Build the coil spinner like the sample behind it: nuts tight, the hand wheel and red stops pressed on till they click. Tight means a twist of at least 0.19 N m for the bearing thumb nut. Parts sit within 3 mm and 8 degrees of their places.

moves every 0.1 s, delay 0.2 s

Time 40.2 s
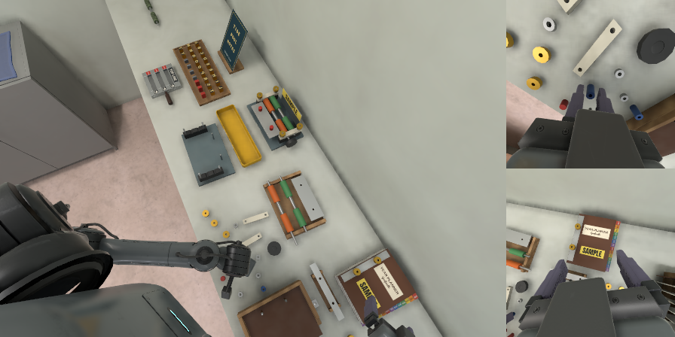C568 R587678220538582543575500434094e495641147 L490721252500600500586500450026e402645257 E542569

hold
hold
L500500500500500500474
hold
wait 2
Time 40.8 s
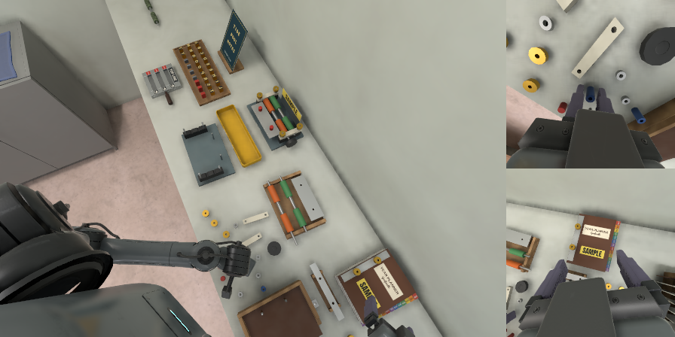C568 R587678220538582543575500434094e495641147 L490723252500600500586500450026e403645257 E542569

hold
hold
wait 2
L500492500
L500482500
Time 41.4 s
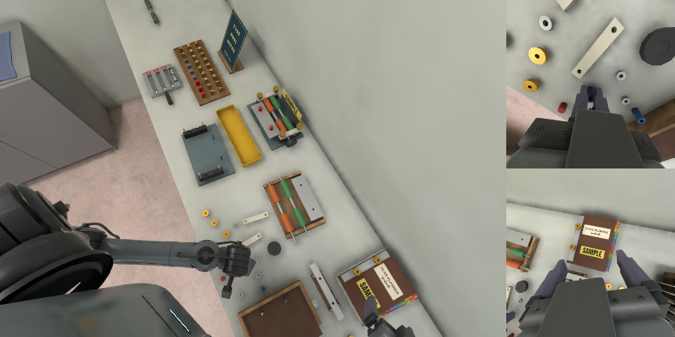C568 R587678220538582543575500434094e495641147 L490723252500600500586500450014e403645257 E542569

L499468502
L498456507
L495456520
L492464534
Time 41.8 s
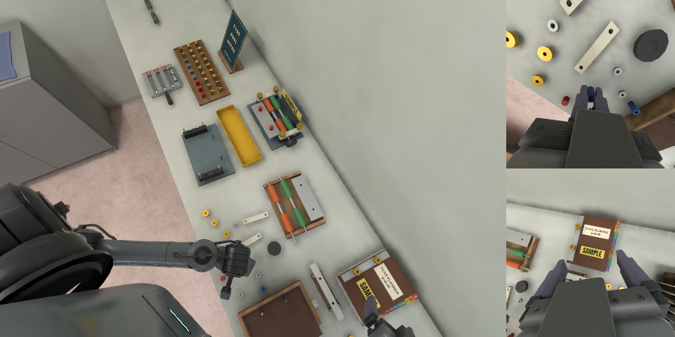C568 R587678220538582543575500434094e495641147 L490715252500600500586500450014e401645256 E542569

L489479547
L487492556
L485498560
L484500560501499501500
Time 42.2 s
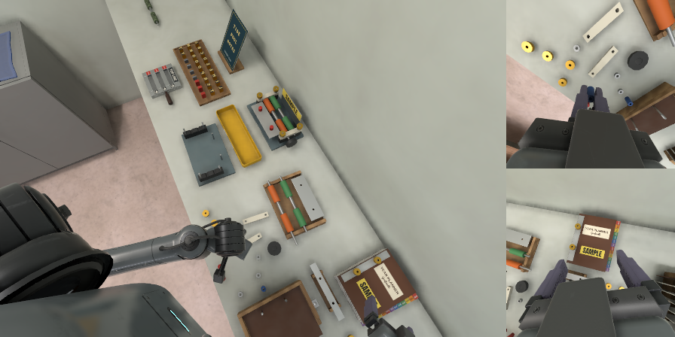C568 R586678220538582543575500434094e495641147 L487700266500600499586499450014e399643242 E542569

L484501560
L485500560
L485500560
L486501560
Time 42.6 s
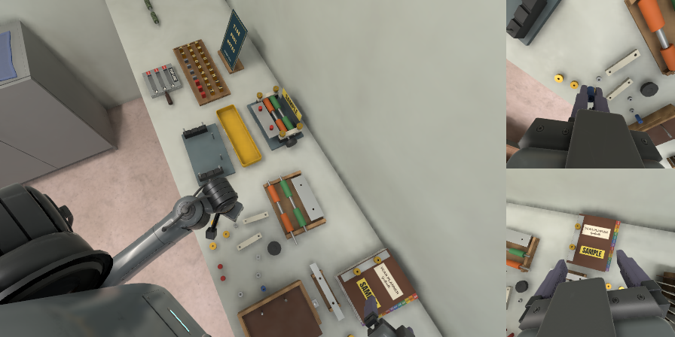C568 R587678220538582543575500434094e495641147 L480699292500600500587500450014e413645232 E542569

L486501561
L485500561
L485500560500499500500
L485500560
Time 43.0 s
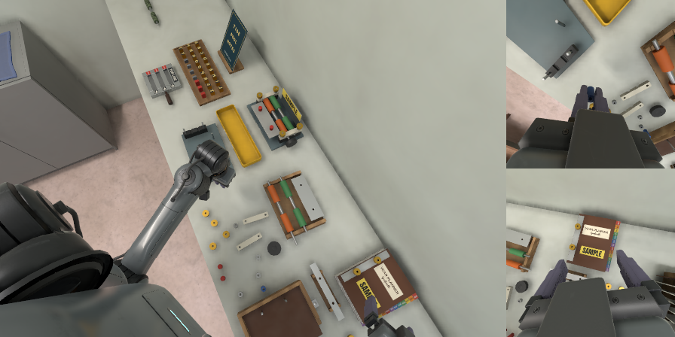C568 R587678220538582543575500434094e495641147 L473699317500600500587500450014e429650239 E542569

L485500560
L485500559
L486500557
L487501553
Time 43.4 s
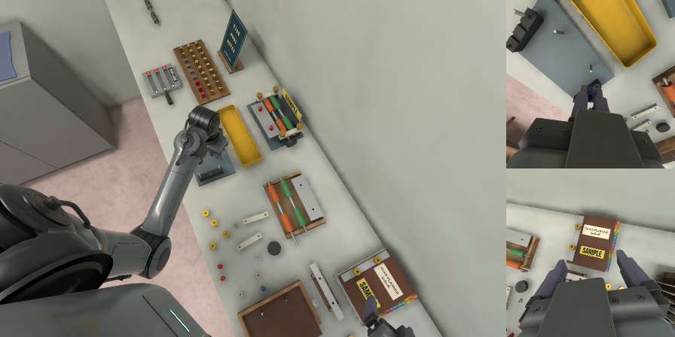C568 R587678220538582543575500434094e495641147 L467699344500600499587500451014e439652258 E542569

L490507541
L493513527
L497515513
L499512504
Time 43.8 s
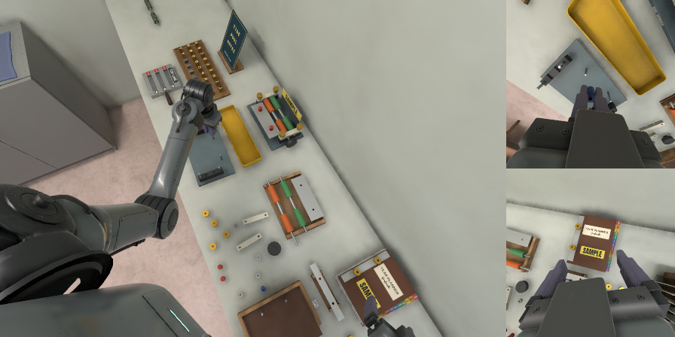C568 R587678220538582543575500434094e495641147 L461700366500600499587500451014e441648278 E542569

L500507500
hold
hold
hold
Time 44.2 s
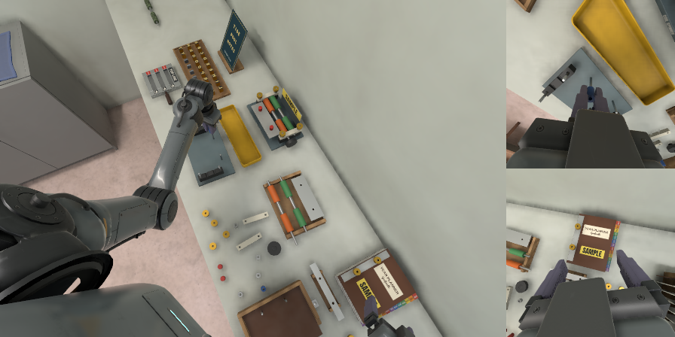C568 R587678220538582543575500434094e495641147 L460706370500600500587500451014e441647282 E542569

hold
L500503500
L500506500
L500508500
L500508500
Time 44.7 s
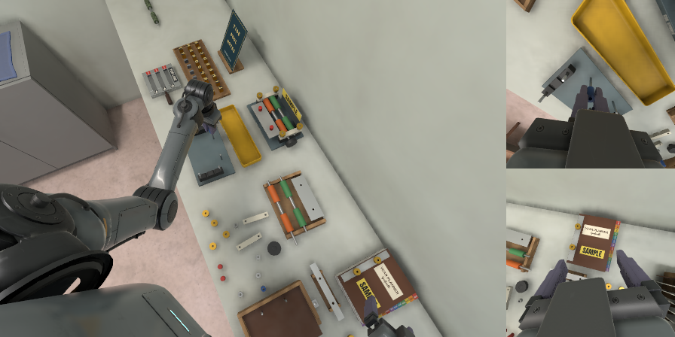C568 R587678220538582543575500434094e495641147 L460706370500600500587500451014e441647281 E542569

L500508500
L500506500
L500503500
hold
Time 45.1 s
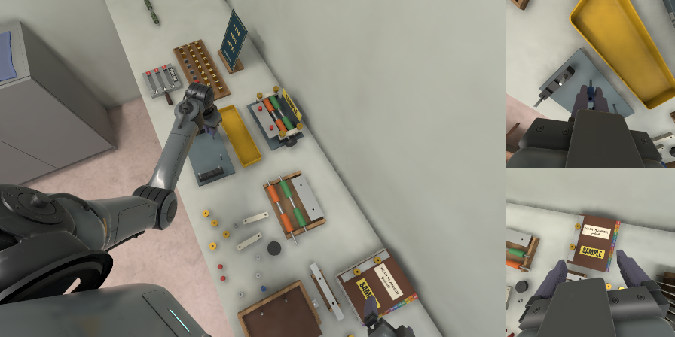C568 R587678220538582543575500434094e495641147 L460710369500600500587500451014e440647282 E542569

hold
L501506500
L500513500
L500517500
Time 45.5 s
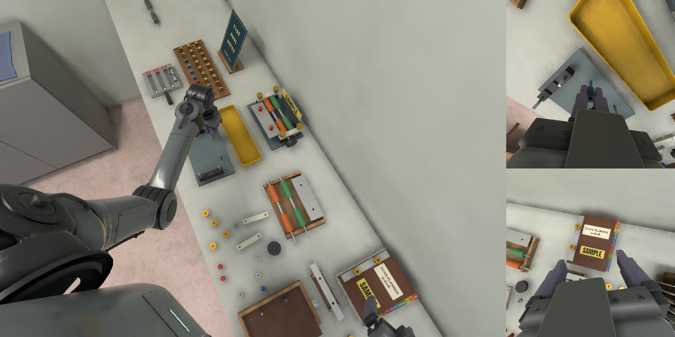C568 R587678220538582543575500434094e495641147 L460711370500600500587500451014e440647282 E542569

L500518500
L500515500
L500510500
L500505500
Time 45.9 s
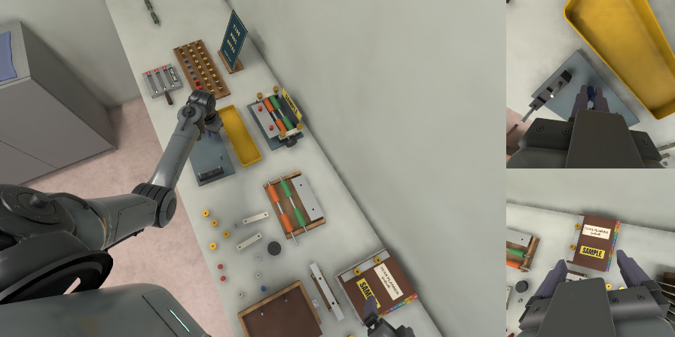C568 R587678220538582543575500434094e495641147 L460718369500600499587500451014e440647283 E542569

hold
hold
L500501500500500500511
hold
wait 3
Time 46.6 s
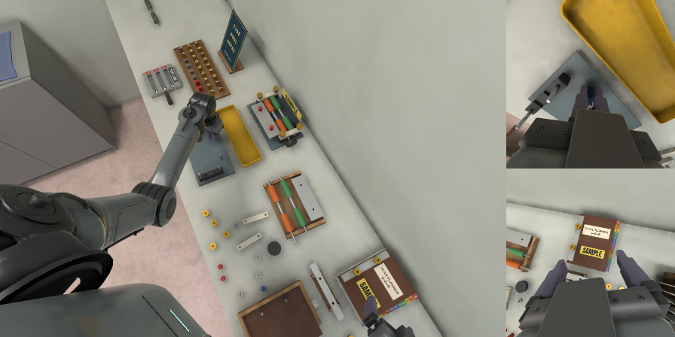C568 R587678220538582543575500434094e495641147 L460720370500600500587500451014e440646284 E542569

hold
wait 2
L500493500
L500484500
L500470499
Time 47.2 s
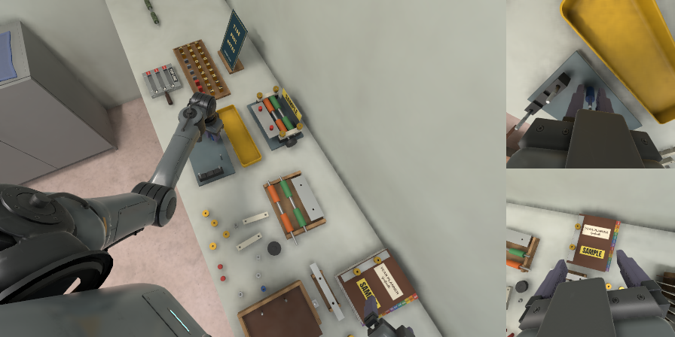C568 R587678220538582543575500434094e495641147 L460720370500600500587500451025e440646284 E542569

L502460496
L505461486500499500500
L509470474
L514483459500497500500
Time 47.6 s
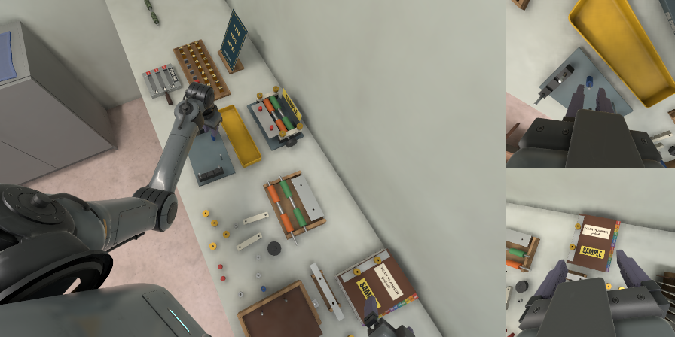C568 R587678220538582543575500434094e495641147 L461706368500600500587500451025e441647281 E542569

L517494449500494500500
L519500445499492500500
L519501445499490500500
L520500445499488500500
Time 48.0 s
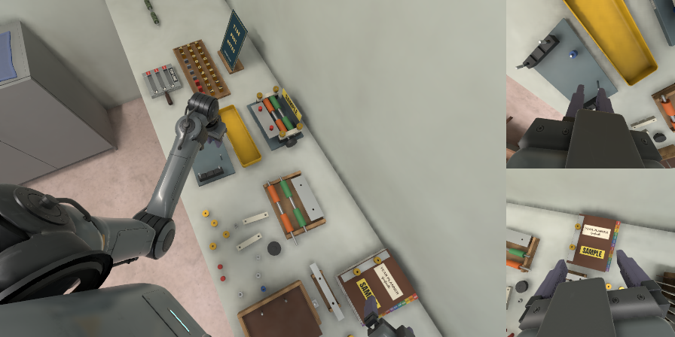C568 R587678220538582543575500434094e495641147 L467699350500600501590500457025e440651266 E542569

L519501445499487500500
L519501445500487500500e480497467
L519500446500487500500e477495472
L520500446499487499500e472494480
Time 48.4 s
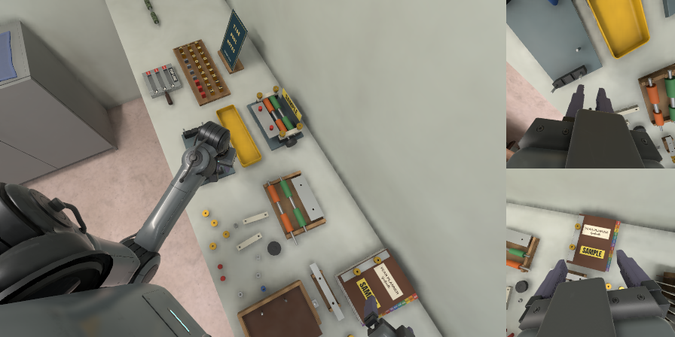C568 R587678220538582543575500434094e495641147 L476699325499600500597501474025e432651249 E542569

L519501446499487499500e470494488
L519501446500487500500e470494496
L519500446500487500500e472494505
L519500446500487500500
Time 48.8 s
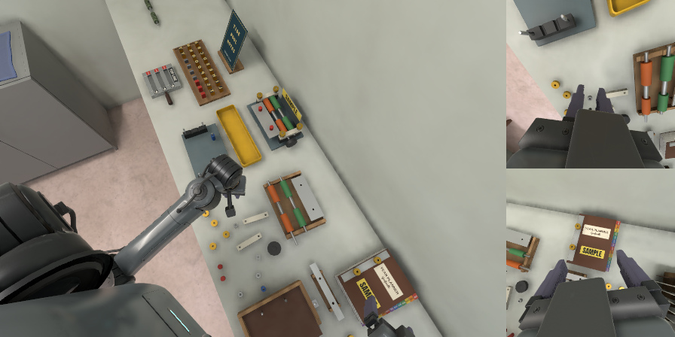C568 R586678220538582543575500434094e495641147 L484699301500600500600500494025e419649240 E542569

L520500446499487500500
L520500447499487499500
L520500446500487499500
L519500447500487500500
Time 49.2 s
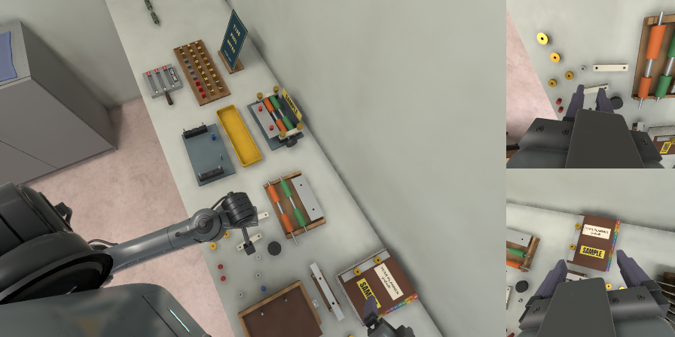C568 R586678220538582543575500434094e495641147 L493699277500600500599500515025e408647246 E542569

L520500447500487500500
L521501447499489500500
L520503448499491500500
L518509452500493500500
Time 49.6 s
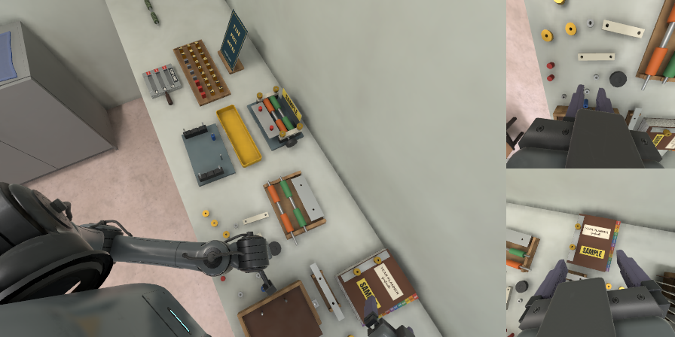C568 R587678220538582543575500434094e495641147 L501699253500600500594500534025e410648259 E542569

L515517460500496500500
L510522474500498499500
L506523488
L502519497
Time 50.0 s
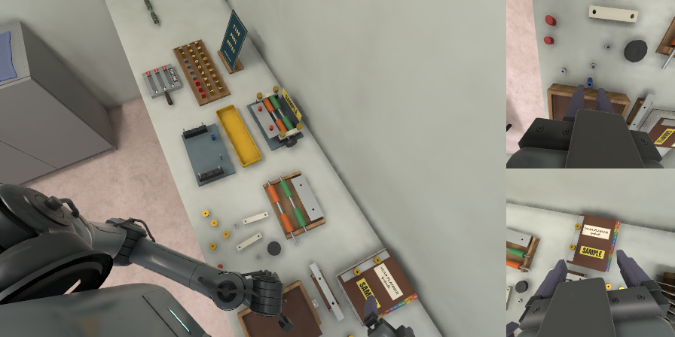C568 R587678220538582543575500434094e495641147 L508704233500600500591500542025e422650262 E542569

L501513499
L500506500
hold
hold
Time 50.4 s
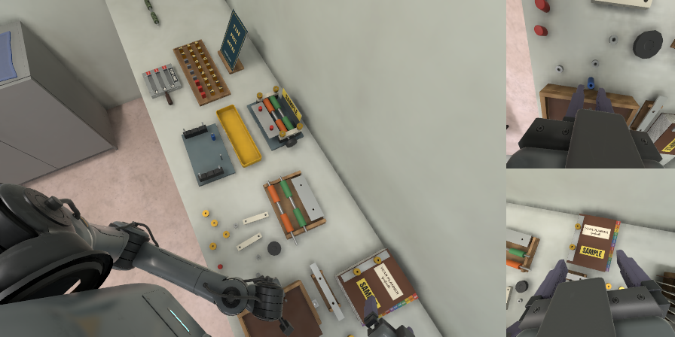C568 R587678220538582543575500434094e495641147 L509712231500600500591500542025e424651260 E542569

hold
hold
L501506500
L501513500
L501519500
